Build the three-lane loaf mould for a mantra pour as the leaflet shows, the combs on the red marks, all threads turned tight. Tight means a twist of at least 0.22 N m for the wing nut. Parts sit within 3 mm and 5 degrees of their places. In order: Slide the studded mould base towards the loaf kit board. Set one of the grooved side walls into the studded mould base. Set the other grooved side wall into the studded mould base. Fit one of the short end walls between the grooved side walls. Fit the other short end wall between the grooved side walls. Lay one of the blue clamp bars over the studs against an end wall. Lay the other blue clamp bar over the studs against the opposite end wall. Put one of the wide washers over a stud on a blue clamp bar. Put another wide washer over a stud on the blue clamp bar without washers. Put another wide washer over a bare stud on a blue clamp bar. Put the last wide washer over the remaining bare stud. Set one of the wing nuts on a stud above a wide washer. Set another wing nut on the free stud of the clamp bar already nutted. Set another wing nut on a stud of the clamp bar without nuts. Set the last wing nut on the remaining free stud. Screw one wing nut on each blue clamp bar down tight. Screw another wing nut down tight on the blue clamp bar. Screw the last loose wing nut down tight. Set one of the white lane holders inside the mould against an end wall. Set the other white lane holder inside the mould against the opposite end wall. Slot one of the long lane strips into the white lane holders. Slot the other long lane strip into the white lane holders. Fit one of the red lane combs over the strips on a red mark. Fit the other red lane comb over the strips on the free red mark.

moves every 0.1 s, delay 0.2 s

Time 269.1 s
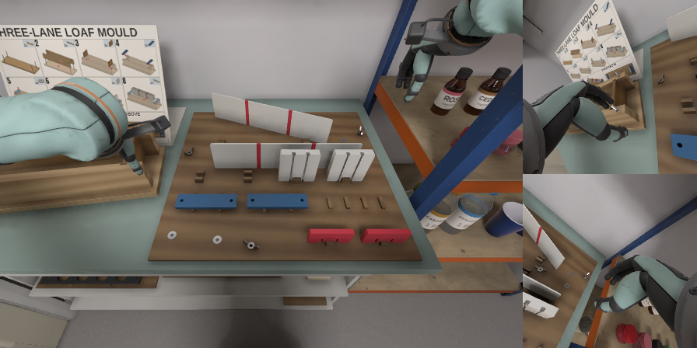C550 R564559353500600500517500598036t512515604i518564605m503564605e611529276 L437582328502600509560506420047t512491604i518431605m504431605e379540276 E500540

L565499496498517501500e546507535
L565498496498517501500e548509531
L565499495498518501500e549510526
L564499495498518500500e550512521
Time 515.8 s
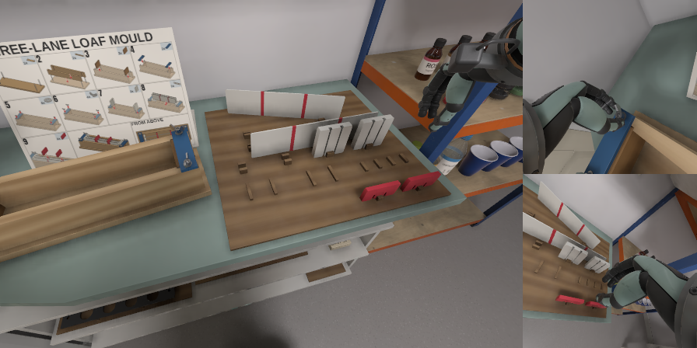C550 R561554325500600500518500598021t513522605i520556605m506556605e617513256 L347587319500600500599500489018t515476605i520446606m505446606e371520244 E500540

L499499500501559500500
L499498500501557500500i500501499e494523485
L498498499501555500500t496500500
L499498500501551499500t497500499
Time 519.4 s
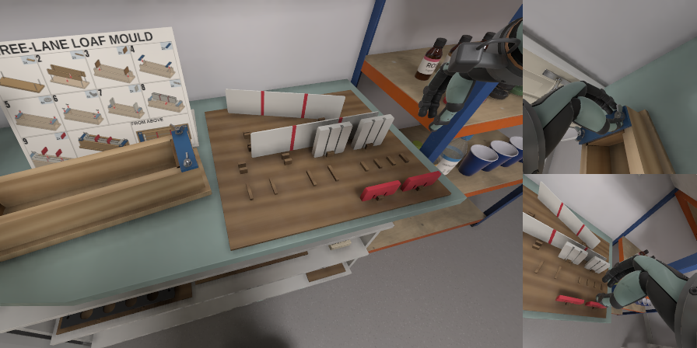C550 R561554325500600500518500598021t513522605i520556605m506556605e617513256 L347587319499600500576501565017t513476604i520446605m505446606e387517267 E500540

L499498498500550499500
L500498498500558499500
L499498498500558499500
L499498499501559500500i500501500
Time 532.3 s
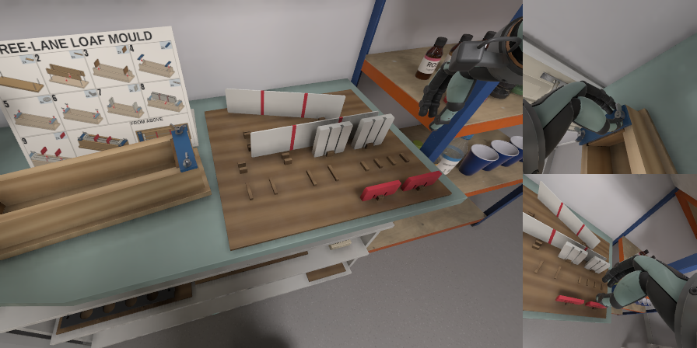C550 R561554325500600500518501598021t513522605i520556605m506556605e617512255 L347588320500600500582500558017t513475604i520446605m505446606e385517265 E500540

L499499499500542500500m500506499
L499499500500542500500t498500499i500500499m500506499
L499498499501541500500t498496499i500503500m500501499
L499498499501541500500t498489497i500506499m500502498
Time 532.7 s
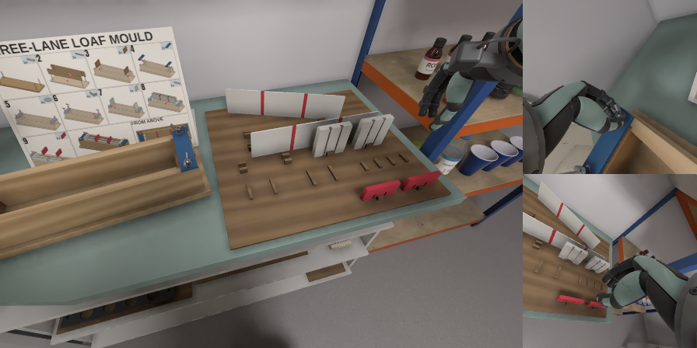C550 R561554325500600500518500598021t513522605i520556605m506556605e617512256 L347588320501600499600499491014t515476605i519446605m505454605e371520245 E500540

L500499499500541500500t498482495i499510497m499504497
L500499499500542500500t499481494i499510497m499506497
L499498500500542500500e493516480
L499498500500542500500i499511496
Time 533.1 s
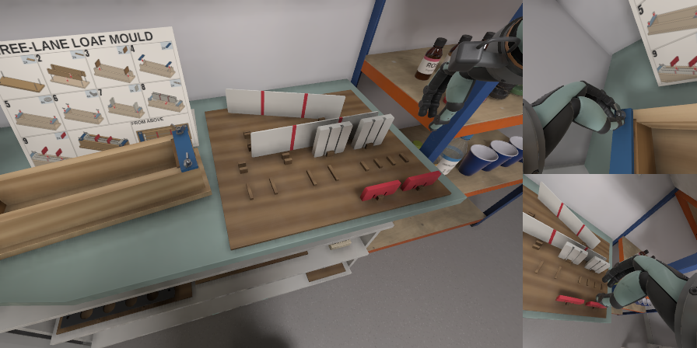C550 R561554325500600500518500598021t513522605i520556605m506556605e617513256 L346588321501600499576499435008t517473604i519446606m505458603e364531230 E500540

L500499500500542500500t497484494
L500499500500542500500
L501499500500541500500
L502498500500535500500
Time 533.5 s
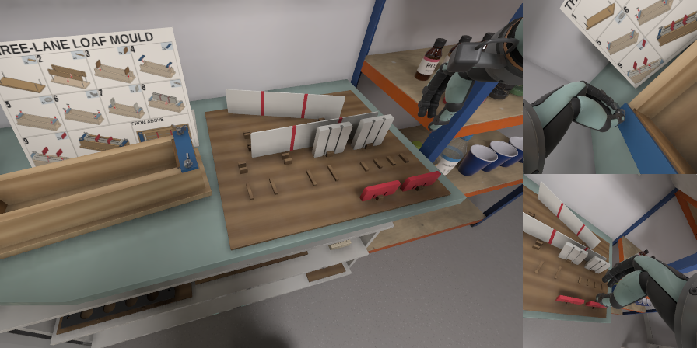C550 R561554325500600500518500598021t513522605i520556605m506556605e617513256 L346588321501600499522499402004t520471604i519446606m504462601e363535227 E500540

L502498499500527501500
L502497498500517501500
L502497497500508500500
hold
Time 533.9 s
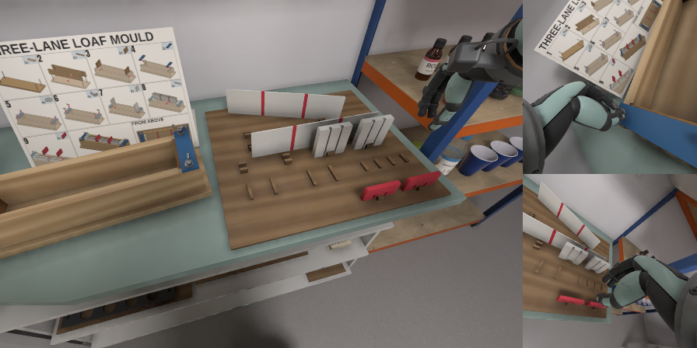C550 R561554325500600500518500598021t513522605i520556605m506556605e617513256 L346588322500600499477499403003t523469603i518446605m504462601e364534233 E500540

hold
hold
hold
L503498496500493500500t493488496e500498495
L503498495500485500500t493494499i501508498m501495502e499502488
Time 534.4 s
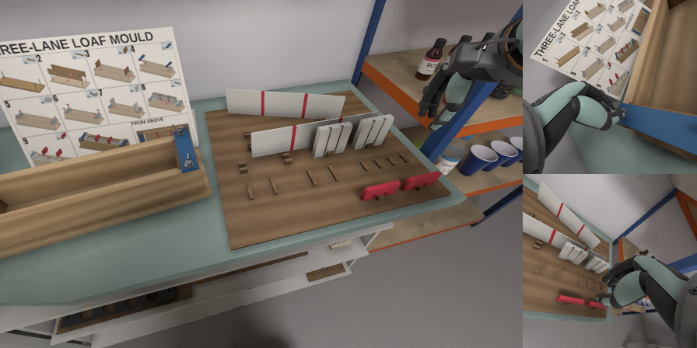C550 R561554325500600500518500598021t513522605i520556605m506556605e617513256 L346588322500600499474500403002t524469603i518446605m504462601e363534233 E500540

L503497495500482500500t493504501i501501499m501487503
L503497496500480500500t492510502i501499500m501483504
L502497497500480500500t491510501i501499499
L501495497501486501500t490509501i502499500
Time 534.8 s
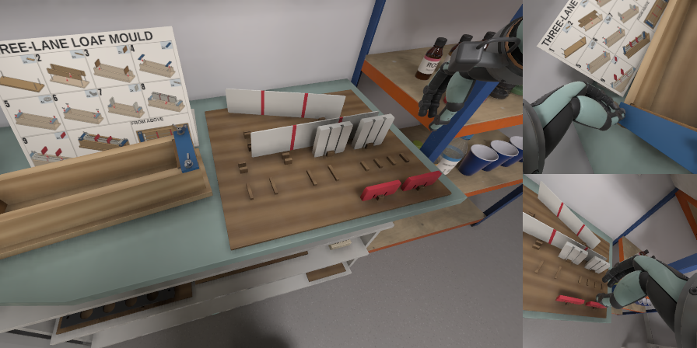C550 R561554325500600500518500598021t513522605i520556605m506556605e617512256 L346588321500600499493499400006t522469603i519445606m505457603e363535229 E500540

L501493498501492501500t491506500
L501491498500496500500t492503500m500499500
L501488499
L501487499t501498500i500501500
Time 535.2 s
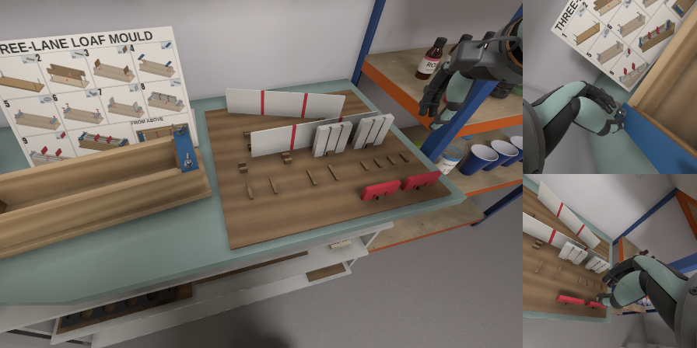C550 R561554325500600500518500598021t513522605i520556605m506556605e617512256 L346586321499600500516500401023t512480605i520443605m506444606e362535226 E500540

L502484499t504497500
L502478499
L501471499
L501463499
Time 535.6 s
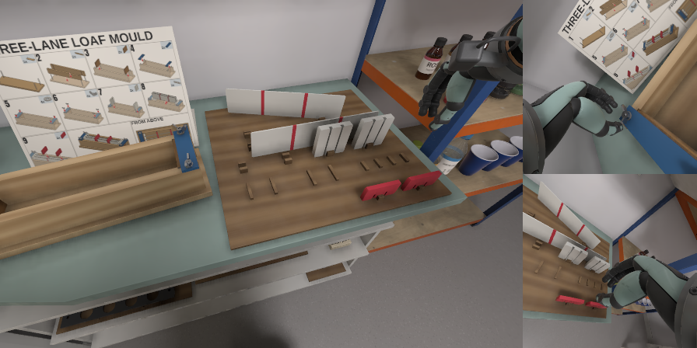C550 R561554325500600500518500598021t513522605i520556605m506556605e617512256 L346580321500600500517500401023t511479604i521444605m506444605e363535225 E500540

L501460499
L501467499
L501477499
L501488499
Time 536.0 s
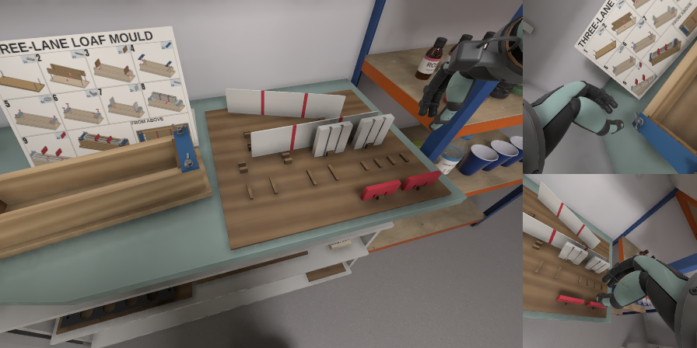C550 R561554325500600500518500598021t513522605i520556605m506556605e617512256 L346565321500600500516500401022t512478604i521444605m506444605e363533227 E500540

hold
hold
hold
hold
hold
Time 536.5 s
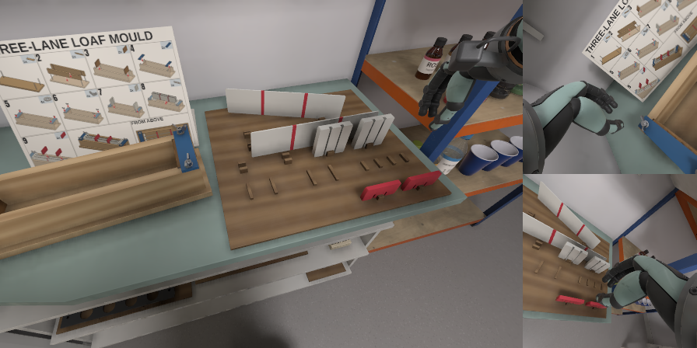C550 R561554325500600500518500598021t513522605i520556605m506556605e617512256 L346561321500600500516500401022t512478604i521444605m506444605e363533227 E500540

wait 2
B500499499
B503492494
L502498498 B506480487
B510468480
B513458474
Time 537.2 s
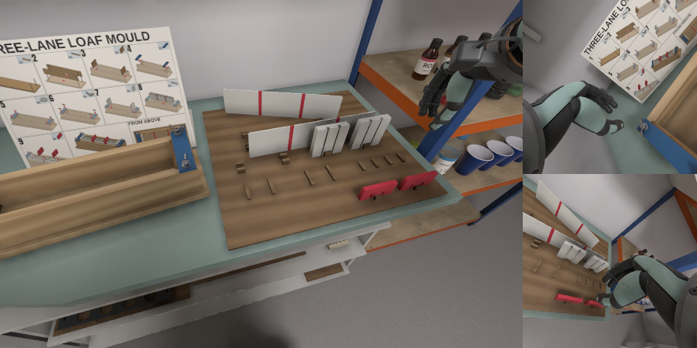C549 R562553325501600500518500598021t513522605i520556605m506556605e620513257 L347563321500600500516500401022t512478604i521444605m506444605e366533228 E500540

B515450469
B516444465
B517441463
B517441463
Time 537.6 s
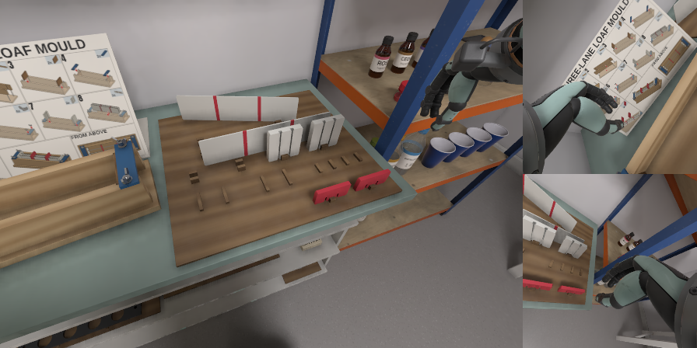C550 R562554325500600499518501598021t513522605i520556605m506556605e614513256 L347561321499600499516500401022t512478604i521444605m506444605e360533224 E500540

B516444464
B515449468
B513457473
B510466479
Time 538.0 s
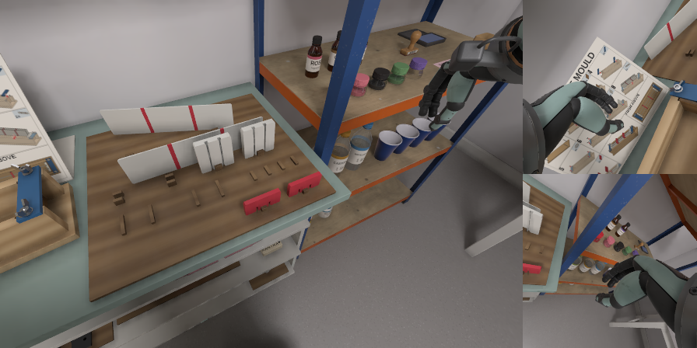C550 R561554325499600500518501598021t513522605i520556605m506556605e616512255 L346561320499600500517500401022t512478604i521444605m506444605e362533227 E500540

B506478485
B503490493
hold
hold
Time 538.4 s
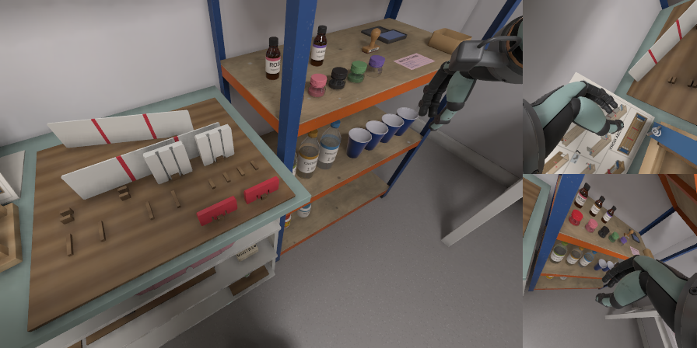C550 R561554325499600500518501598021t513522605i520556605m506556605e614512255 L346561320499600500517500401022t512478604i521444605m506444605e360533226 E500540

hold
hold
hold
hold
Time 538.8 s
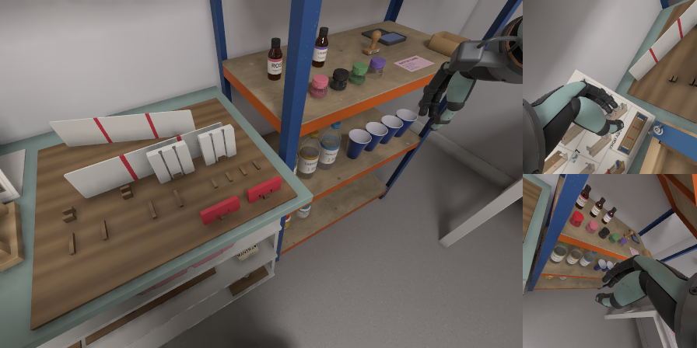C550 R562554325500600500518500598021t513522605i520556605m506556605e618512256 L347562321500600500516500401022t512478604i521444605m506444605e364533227 E500540

hold
hold
L502510495500503500500i499501500m500501500
L505521492500507500500t501495499i499503499m500503499
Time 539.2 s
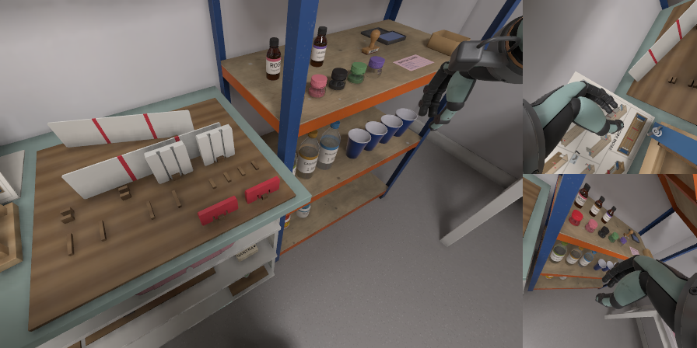C550 R561554325500600500518500598021t513522605i520556605m506556605e617512256 L346561321500600500516500401022t512478604i521444605m506444605e363533227 E500540

L506530489501510500500t501498500i500502500m500502500
L506535488501512500500t501495499i500502499m500502499
L506531489500510499500t501490497i499505499m500505498
L505521492500507499500t500501500i500500501m500499500
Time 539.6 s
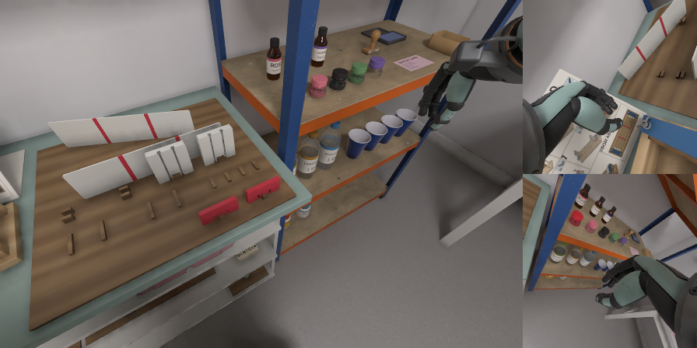C550 R561554325500600500518500598021t513522605i520556605m506556605e617512256 L348575317499600500502501400016t513475604i520446605m506446605e361540222 E500540

L503510495500504500500i500499501m500499501
hold
hold
Lt500501501
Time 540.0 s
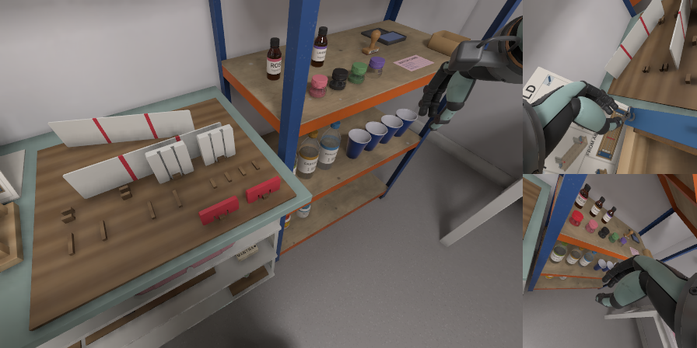C550 R561554325500600500518500598021t513522605i520556605m506556605e617512256 L350581315500600500495500400015t513474604i520447605m506446605e361544220 E500540

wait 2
L504504499
L507510499499501500500
L505511499
L503508499
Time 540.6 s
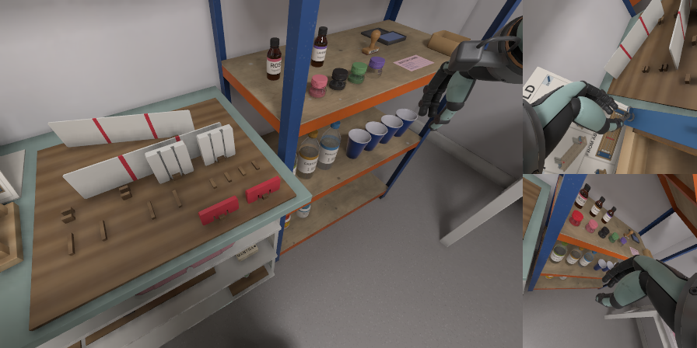C550 R561554325500600500518500598021t513522605i520556605m506556605e617512256 L350582315500600500496500400017t513476605i520446605m506446605e361544220 E500540

L501504498
hold
L501498499
hold
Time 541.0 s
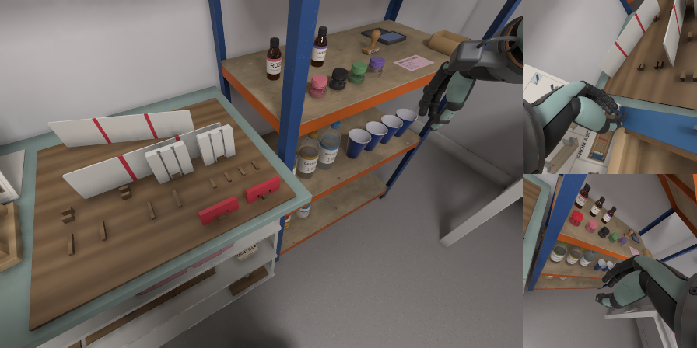C550 R561554325500600500518500598021t513522605i520556605m506556605e617512256 L351586315500600499495499400017t513476605i520446605m506446605e361545220 E500540

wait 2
L501498499501523500500
L501499500501545500500
L501498501501549500500
L501497501501547500500
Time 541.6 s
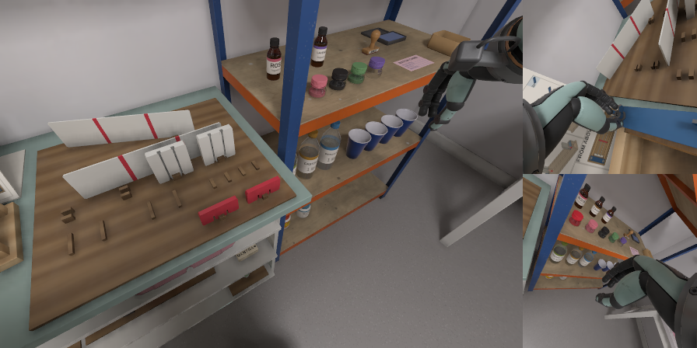C550 R561554325500600500518500598021t513522605i520556605m506556605e617512256 L351587315500600500471500404017t513476605i520446605m506446605e361546225 E500540

Re500501501 L502496500501543500500e504520543
L503497500500537500500
L504497500499526500500
L503494499t499499499
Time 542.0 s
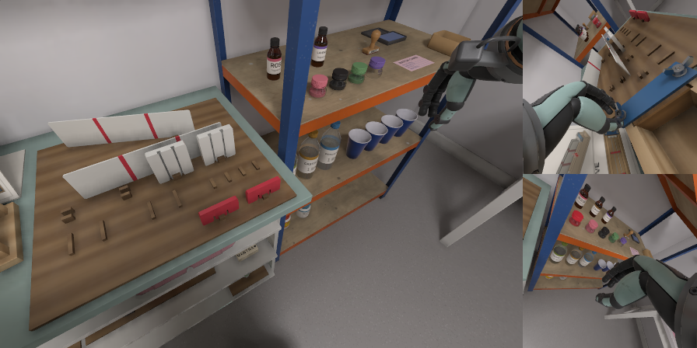C550 R561554325500600500518500598021t513522605i520556605m506556605e617513256 L351586315501600501421501438018t514476605i520446606m506446605e362550238 E500540

L502492498500487501500t498498499e498506488
L501490497500460501500e492507463
L500490496499445500500t498497499e493500449
L500491497500441500500t499499500e495493452
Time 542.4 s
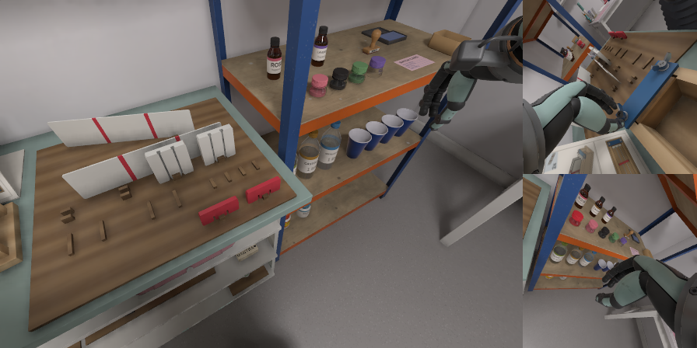C550 R561554325500600500518500598021t513522605i520556605m506556605e617513255 L352585315501600500413501450019t514477605i520446606m506446605e363553242 E500540

L500492497501441501500t501500500e500489461
L501495498501442501500e500488474
L502496498501442500500
L502498498501442500500
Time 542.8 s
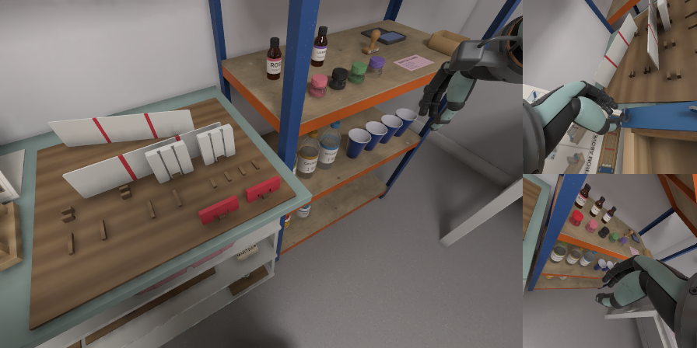C550 R561554325500600500518500598021t513522605i520556605m506556605e617513256 L351582315500600499483499402016t512475604i520446606m506446605e361551223 E500540

L501498498500441500500
L501498498500441500500
L502498498500441500500e513458541
L502498498500441501500
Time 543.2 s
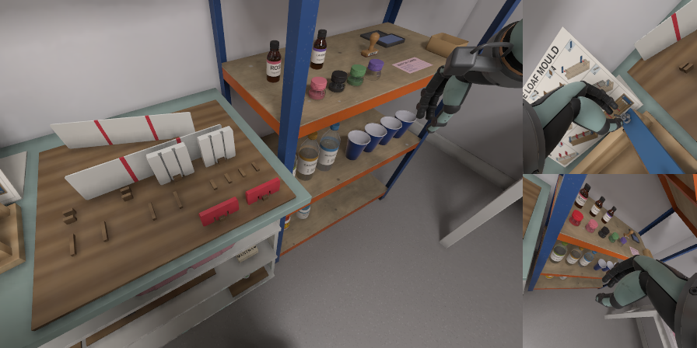C549 R561555326500600500518500598021t513522605i520556605m506556605e617513257 L352583315500600499565500424017t513475604i520446606m506446605e362540223 E500540

L501497499500440501500e528460555
L501496499500440501500
L502498499499446500500
L502499499500456500500e530488543
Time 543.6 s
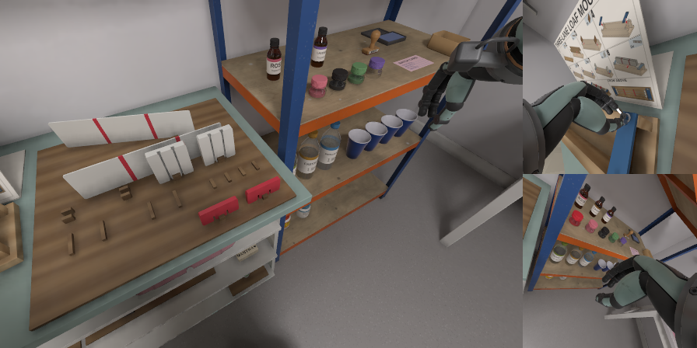C550 R561554325500600500518500598021t513522605i520556605m506556605e617513256 L352582314500600500599500515017t513475604i520446606m506446605e373518247 E500540

L501504499500471501500
L500511499
L500510498500498500500
L500503498
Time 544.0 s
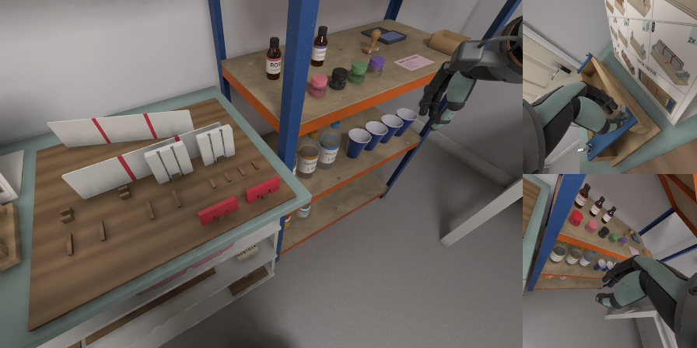C550 R561554325500600500518500598021t513522605i520556605m506556605e617513255 L353584314499600499576501565017t513475604i520446606m506446605e382515260 E500540

hold
hold
hold
hold
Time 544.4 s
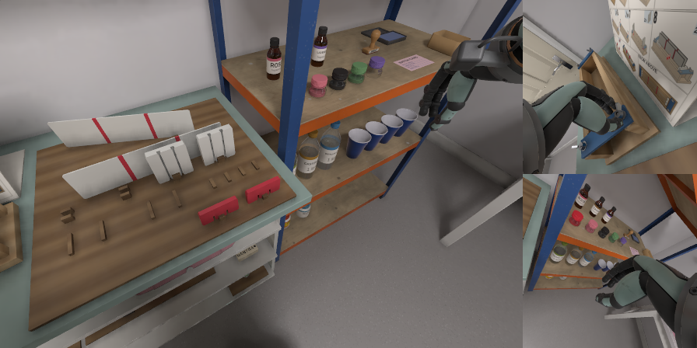C550 R561554325500600500518500598021t513522605i520556605m506556605e617513256 L353586314499600499576501565017t513475604i520446606m506446605e382516261 E500540

hold
L499498499
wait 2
L501498498500504500500
L499499497500524499500
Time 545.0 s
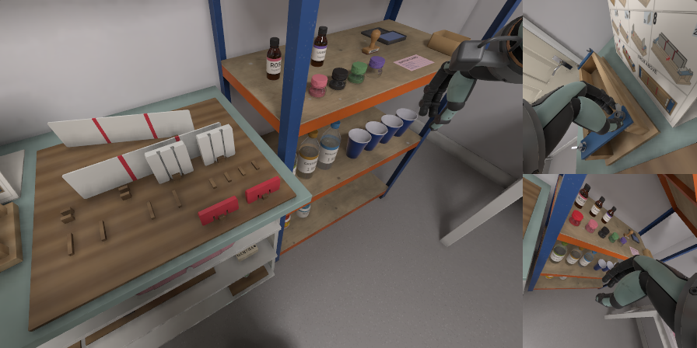C550 R561554325500600500518500598021t513522605i520556605m506556605e617513256 L352586314500600499576501565017t513475604i520446606m506446605e382516261 E500540

L498499496501547499500e468511456
L498498497501557499500e463522446
L498499498501558499500t499500500
L499499499501558500500
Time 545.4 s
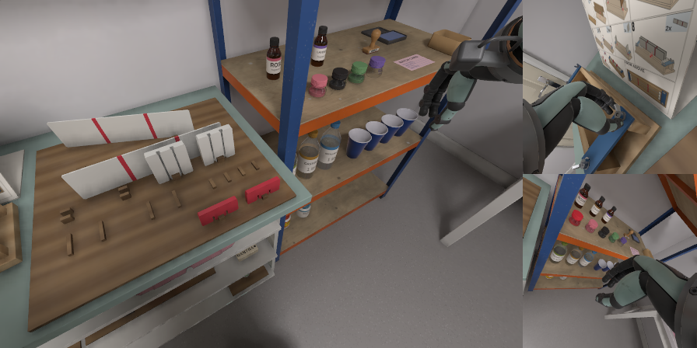C550 R561554325500600499518501598021t513522605i520556605m506556605e617513255 L352586313500600499594500533017t514476604i520446606m506446605e374518250 E500540

L500499500501559500500t497499500
L499499500500559500500
L499499499500559500500t497499500
L499499499501559499500
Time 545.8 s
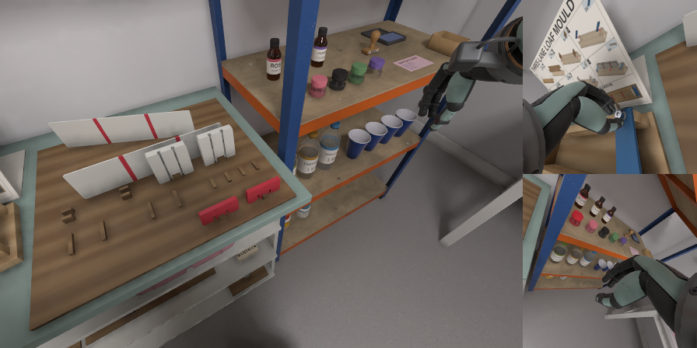C550 R561554325500600500518500598021t513522605i520556605m506556605e617513256 L352587314501600499579499438018t514476604i520445606m506446605e362536223 E500540

L499499500501559499500
L499499501501559500500i501502499
L500498501500558499500t498500500
L501498501500556499500
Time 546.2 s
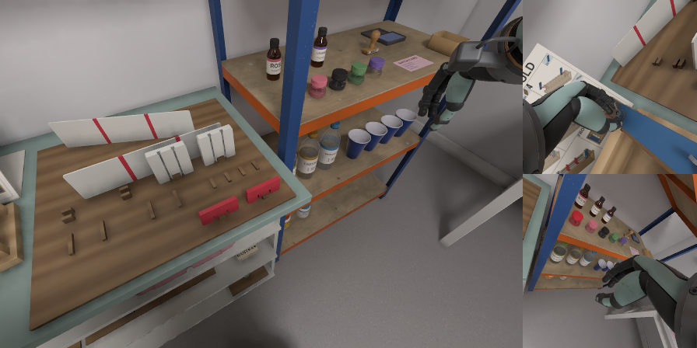C550 R561554325500600500518500598021t513522605i520556605m506556605e617513256 L351587314500600499512499401017t513475605i520445606m506446605e361546219 E500540

Re500501501 L502497501501554499500i500502499e503510545
L502496500501548500500
L502496500501540500500
L502495499500525501500t499499500i499502500
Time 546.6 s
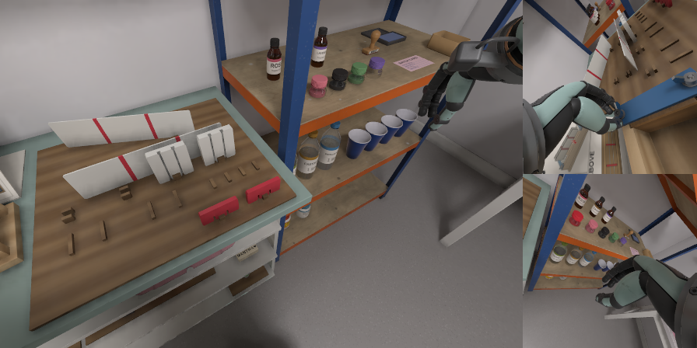C550 R561554325500600500518500598021t513522605i520556605m506556605e617513256 L351587315500600500426500432017t512476605i521446605m506446605e362552238 E500540

L502492498500508501500
L501491497499481500500e496500485
L500490497499456500500e493505460
L499490496500444501500t500499499i500499500e493501451
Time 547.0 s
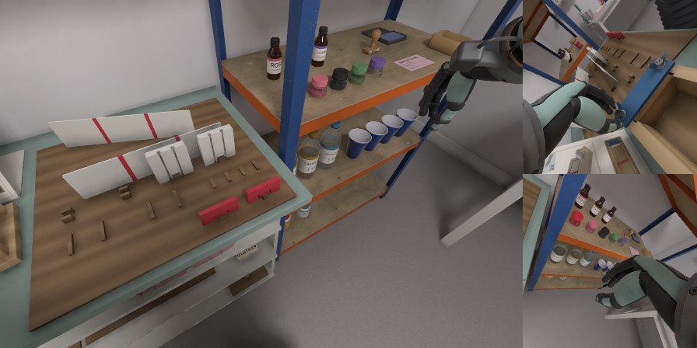C550 R561554325500600500518500598021t513522605i520556605m506556605e617513255 L352585315500600500412500453017t512476605i520446605m506446605e363553241 E500540

L499490497501441501500t501500500e496495453
Re499500502 L501493497501441500500e499490464
L501495498501442500500e501485474
Re499498500 L501497498500442500500t501500500
